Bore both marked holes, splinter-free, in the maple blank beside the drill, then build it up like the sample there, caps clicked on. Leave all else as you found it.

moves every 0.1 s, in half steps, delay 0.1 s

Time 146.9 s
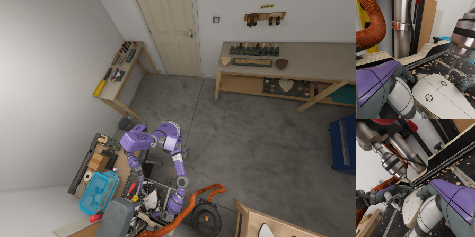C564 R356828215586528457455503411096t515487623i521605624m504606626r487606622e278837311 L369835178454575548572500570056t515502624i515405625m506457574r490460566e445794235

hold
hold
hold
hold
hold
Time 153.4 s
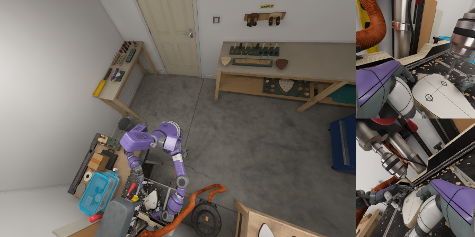C564 R356828215586528457455503411096t515487623i521605624m504606626r487606622e278837311 L369835178454575548572500570056t515502624i515405625m506457574r490460566e445794235

hold
hold
hold
hold
hold
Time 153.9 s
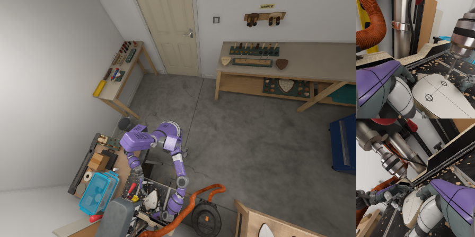C564 R356828215586528457455503411096t515487623i521605624m504606626r487606622e278837311 L369835178454575548572500570056t515502624i515405625m506457574r490460566e445794235

hold
hold
hold
hold
hold
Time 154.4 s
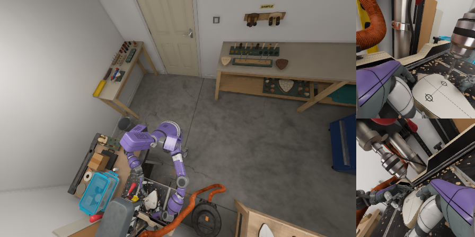C564 R356828215586528457455503411096t515487623i521605624m504606626r487606622e278837311 L369835178454575548572500570056t515502624i515405625m506457574r490460566e445794235

hold
hold
hold
hold
hold
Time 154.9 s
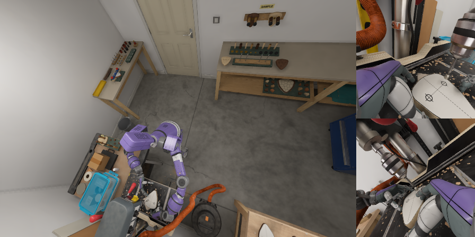C564 R356828215586528457455503411096t515487623i521605624m504606626r487606622e278837311 L369835178454575548572500570056t515502624i515405625m506457574r490460566e445794235

hold
hold
hold
hold
hold
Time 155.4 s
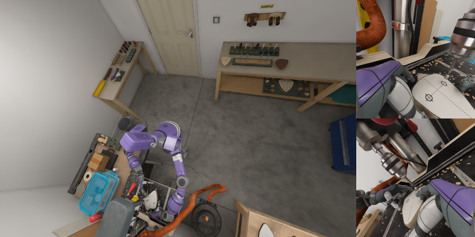C564 R356828215586528457455503411096t515487623i521605624m504606626r487606622e278837311 L369835178454575548572500570056t515502624i515405625m506457574r490460566e445794235

hold
hold
hold
hold
hold
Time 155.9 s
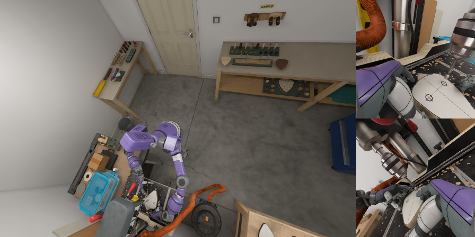C564 R356828215586528457455503411096t515487623i521605624m504606626r487606622e278837311 L369835178454575548572500570056t515502624i515405625m506457574r490460566e445794235

hold
hold
hold
hold
hold
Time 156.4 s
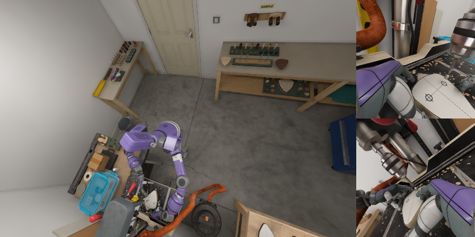C564 R356828215586528457455503411096t515487623i521605624m504606626r487606622e278837311 L369835178454575548572500570056t515502624i515405625m506457574r490460566e445794235

hold
hold
hold
hold
hold
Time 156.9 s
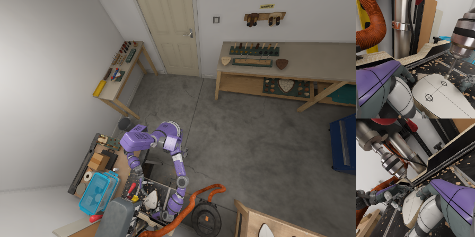C564 R356828215586528457455503411096t515487623i521605624m504606626r487606622e278837311 L369835178454575548572500570056t515502624i515405625m506457574r490460566e445794235

hold
hold
hold
hold
hold
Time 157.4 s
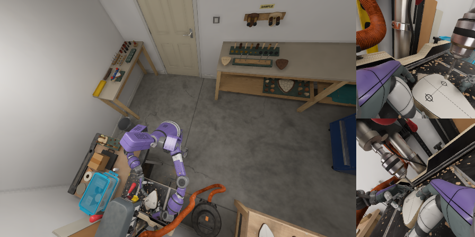C564 R356828215586528457455503411096t515487623i521605624m504606626r487606622e278837311 L369835178454575548572500570056t515502624i515405625m506457574r490460566e445794235

hold
hold
hold
hold
hold
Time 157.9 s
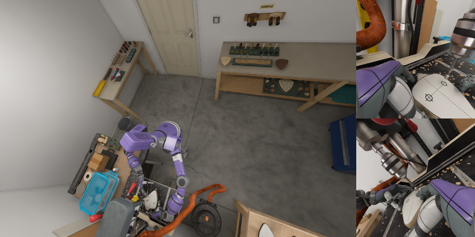C564 R356828215586528457455503411096t515487623i521605624m504606626r487606622e278837311 L369835178454575548572500570056t515502624i515405625m506457574r490460566e445794235

hold
hold
hold
hold
hold
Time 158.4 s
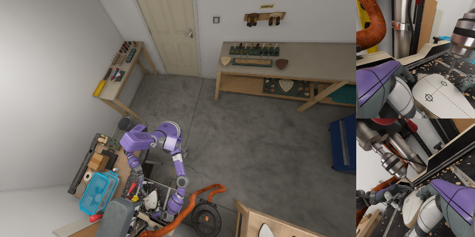C564 R356828215586528457455503411096t515487623i521605624m504606626r487606622e278837311 L369835178454575548572500570056t515502624i515405625m506457574r490460566e445794235

hold
hold
hold
hold
hold
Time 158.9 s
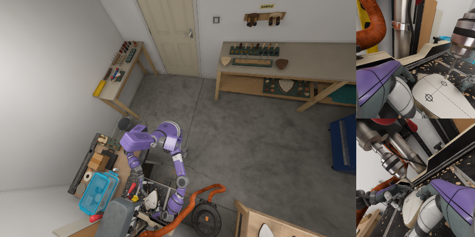C564 R356828215586528457455503411096t515487623i521605624m504606626r487606622e278837311 L369835178454575548572500570056t515502624i515405625m506457574r490460566e445794235

hold
hold
hold
hold
hold
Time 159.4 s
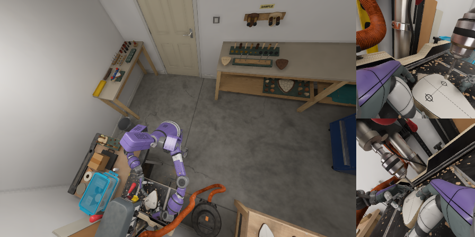C564 R356828215586528457455503411096t515487623i521605624m504606626r487606622e278837311 L369835178454575548572500570056t515502624i515405625m506457574r490460566e445794235

hold
hold
hold
hold
hold
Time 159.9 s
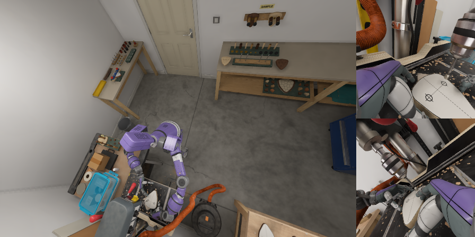C564 R356828215586528457455503411096t515487623i521605624m504606626r487606622e278837311 L369835178454575548572500570056t515502624i515405625m506457574r490460566e445794235

hold
hold
hold
hold
hold
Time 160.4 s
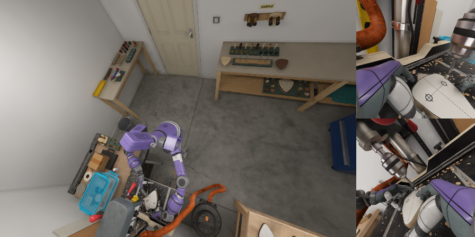C564 R356828215586528457455503411096t515487623i521605624m504606626r487606622e278837311 L369835178454575548572500570056t515502624i515405625m506457574r490460566e445794235

hold
hold
hold
hold
hold
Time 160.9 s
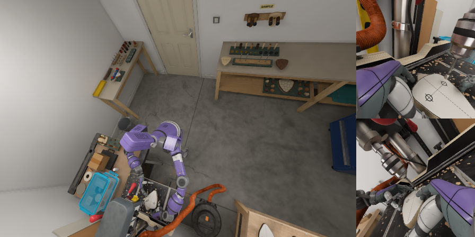C564 R356828215586528457455503411096t515487623i521605624m504606626r487606622e278837311 L369835178454575548572500570056t515502624i515405625m506457574r490460566e445794235

hold
hold
hold
hold
hold
